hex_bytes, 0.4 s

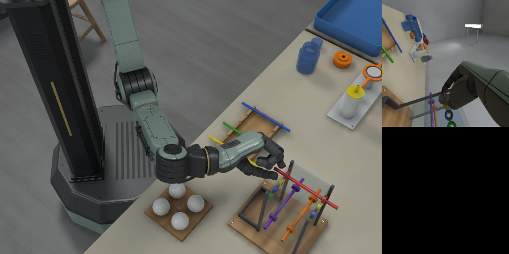R 194 967 595, 76 60 -22, 58 -50 64, 2, tips 19 41 149, 21 72 150, 8 52 89, -13 48 79. Base. Camera 1903, -1 80 60, 100 1 0

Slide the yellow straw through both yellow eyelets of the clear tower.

ABF7EA5D8855800788FA0800800800800800800800800800800800800800800800
